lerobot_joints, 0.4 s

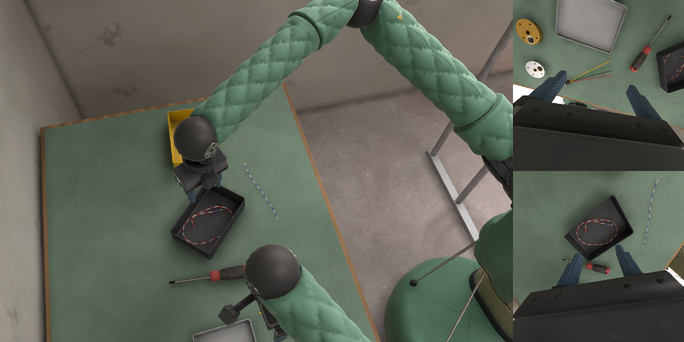R joints -45 132 46 89 118 -83 102, 825 -428 1002, 0 0 -100, -96 -27 0, 60. L joints 109 14 -88 82 -73 99 -111, 795 -111 1051, 0 0 -100, 0 -100 0, 110. Torso joints 461. Camera 918 102 1978, -20 -47 -86, -93 36 2
{"right_j1.pos": -45.2, "right_j2.pos": 131.5, "right_j3.pos": 45.8, "right_j4.pos": 89.4, "right_j5.pos": 117.7, "right_j6.pos": -83.1, "right_j7.pos": 102.4, "right_grip.pos": 55, "left_j1.pos": 108.6, "left_j2.pos": 14.3, "left_j3.pos": -88.1, "left_j4.pos": 82.0, "left_j5.pos": -73.4, "left_j6.pos": 98.5, "left_j7.pos": -110.7, "left_grip.pos": 100, "t1.pos": 460.5}

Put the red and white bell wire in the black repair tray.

{"done": true}
